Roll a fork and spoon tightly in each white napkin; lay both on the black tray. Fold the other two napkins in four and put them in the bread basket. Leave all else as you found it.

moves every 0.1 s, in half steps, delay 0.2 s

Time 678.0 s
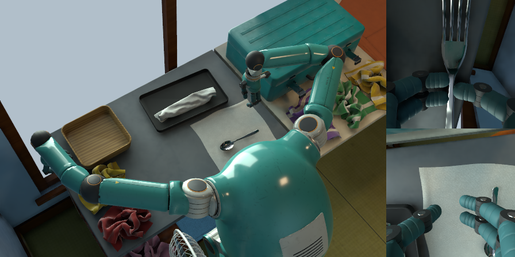C558 R567895533502600498552497414022t500480646i512519647m488519647e639842545 L382921466506600506425509434003t500511629i512491630m488491630e432850411

L500490500
L500490500
hold
hold
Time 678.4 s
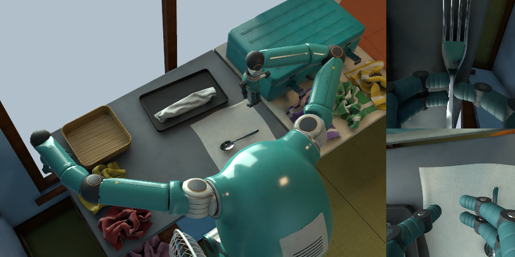C558 R567895533502600498552497414022t500480646i512519647m488519647e639842545 L382919466506600506425509434003t500512629i512492630m488491630e432849411

hold
L498482498
L498462498
L500442500498502500500
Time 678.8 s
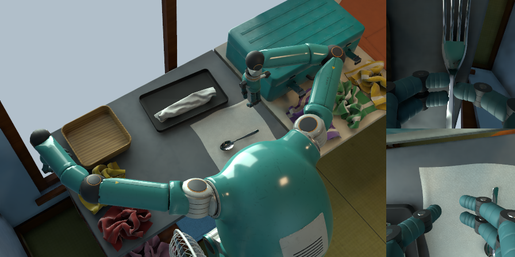C558 R567895533502600498552497414022t500480646i512519647m488519647e639842545 L382918466506600506425509434003t500512629i512492630m488491630e432849411

L502434500
L510428501500504500500
L518430501500508498500
L528450506500514498500
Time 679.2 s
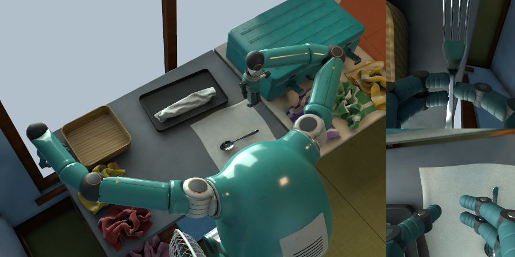C558 R567895533502600498552497414022t500480646i512519647m488519647e639842545 L382906465506600505425508435003t500512629i512492630m488491630e432845411

L535476511500518500500
L547490514500520500500
L559492517500522500500
L569492521500524500500
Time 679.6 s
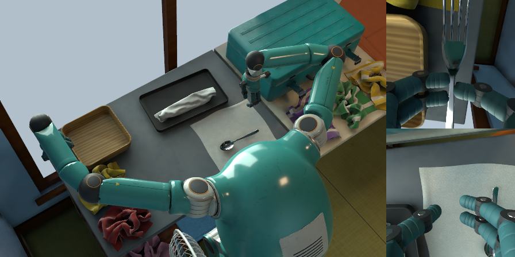C558 R567895533502600498552497414022t500480646i512519647m488519647e639842545 L389897467507600504418508443003t500512629i512492630m488491630e432840408

L574494524500524500500
L578496526500524498500
L578498526500524498500
L578498524500524498500
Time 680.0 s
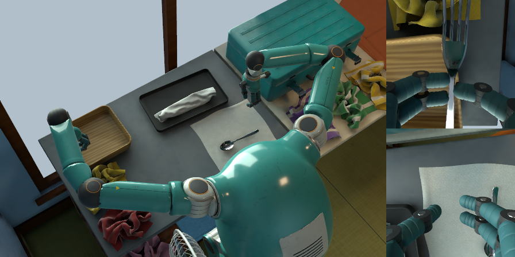C558 R567895533502600498552497414022t500480646i512519647m488519647e639842545 L404895472507600503409508459003t500512629i512492630m488491630e433839403

L575500520498522500500e502490502
L571500518500522500500
L569500517500522498500
L569502515500520498500
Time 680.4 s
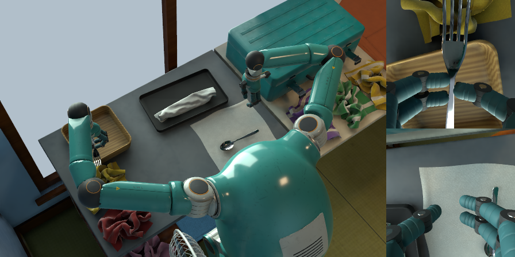C558 R567895533502600498552497414022t500480646i512519647m488519647e639842545 L420895476508600501404508475003t500512629i512492630m488491630e433837402

L569500515500520498500
L569500515500522500500
L569502513500522500500
L569504513500522500500
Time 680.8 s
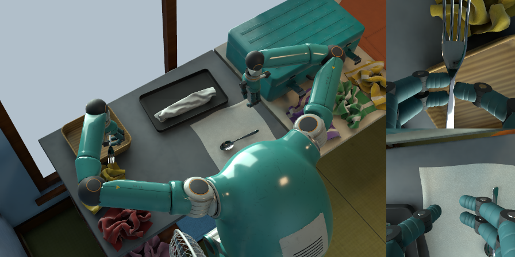C558 R567895533502600498552497414022t500480646i512519647m488519647e639842545 L435895479508600500401508490003t500512629i512492630m488491630e433837404

L569502511500520498500
L571502512500520498500
L571504512500522500500e502496528
L569504511498522500500
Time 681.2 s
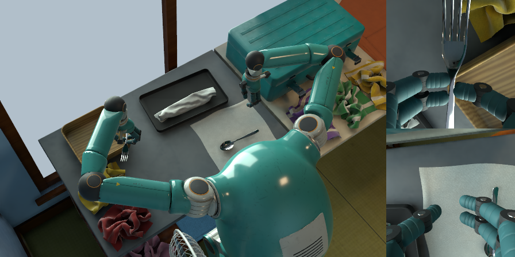C558 R567895533502600498552497414022t500480646i512519647m488519647e639842545 L450896482508600499401508506003t500512629i512492630m488491630e433838408

L565502509498520500500
L542502505500512498500
L514500501
hold
